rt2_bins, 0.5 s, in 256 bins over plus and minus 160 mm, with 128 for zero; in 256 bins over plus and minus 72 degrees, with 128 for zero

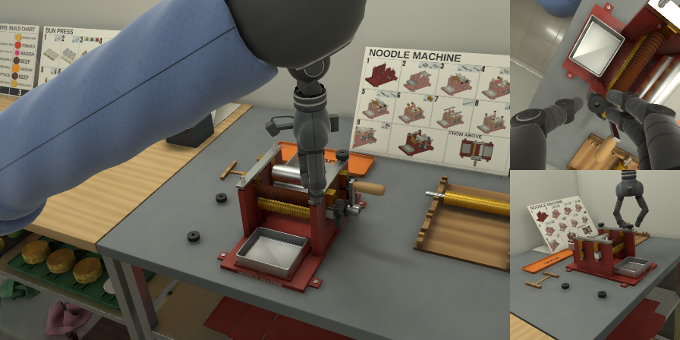R 337 -789 188, 0 0 -100, 100 -7 0, 34, tips 0 -29 177, 15 27 178, -15 27 178. Base. Camera -506 -666 760, 85 -1 -52, -7 -99 -11

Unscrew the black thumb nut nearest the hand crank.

0 129 129 126 128 128 33 216 128 132 128 128 123 128 128 124 128 128 128 128
